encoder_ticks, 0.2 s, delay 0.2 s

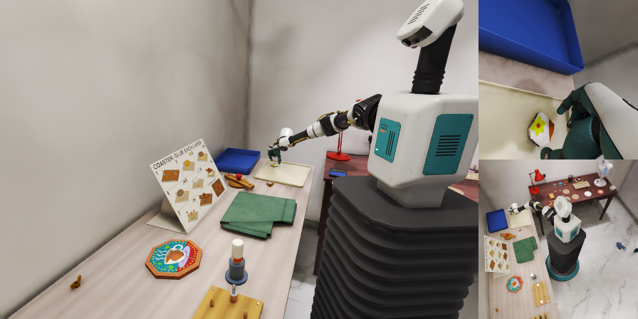R joints -25 72 49 53 -30 40, 159 -865 38, -22 -13 -97, 50 -86 0, 35, tips 15 12 124, 15 82 125, 7 44 74, -10 40 66, -21 39 60. Torso joints 351. Base. Camera 556 638 588, -10 -94 -34, -99 10 4
1763,2864,2610,2653,1707,2505,35,15,12,124,15,82,125,7,44,74,-10,40,66,-21,39,60,351,0,0,2048

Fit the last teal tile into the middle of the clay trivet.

1795,2848,2597,2637,1698,2486,36,15,12,124,15,82,125,7,44,74,-10,40,66,-21,39,60,351,0,0,2048
